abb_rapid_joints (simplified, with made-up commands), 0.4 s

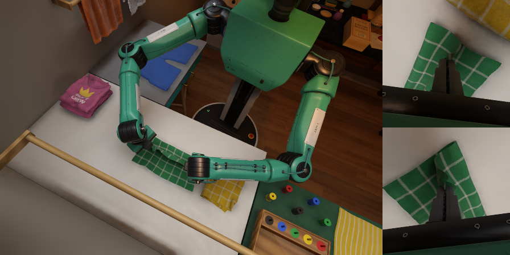R joints 71 33 -76 79 -93 100 145, 627 -198 844, -28 5 -96, -95 17 28, 2. L joints 63 16 -64 78 77 -103 173, 602 29 845, -26 -12 -96, 87 41 -29, 2. Torso joints 598. Base. Camera 866 102 1664, -45 -21 -87, -56 83 9
T_ROB_R: MoveAbsJ [70.9,32.6,-75.6,78.6,-93.4,100.0,145.0], v10, fine, tool0;
T_ROB_R: g_MoveTo 2.1;
T_ROB_L: MoveAbsJ [63.1,15.7,-64.2,78.4,77.3,-103.0,172.7], v10, fine, tool0;
T_ROB_L: g_MoveTo 1.8;
Set_torso [597.8];
Set_base [0.0,0.0,0.0];

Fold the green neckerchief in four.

T_ROB_R: MoveAbsJ [69.8,29.7,-74.7,70.2,-92.0,98.5,149.5], v100, fine, tool0;
T_ROB_R: g_MoveTo 3.7;
T_ROB_L: MoveAbsJ [53.2,9.3,-46.1,72.9,62.0,-109.8,173.1], v200, fine, tool0;
T_ROB_L: g_MoveTo 3.0;
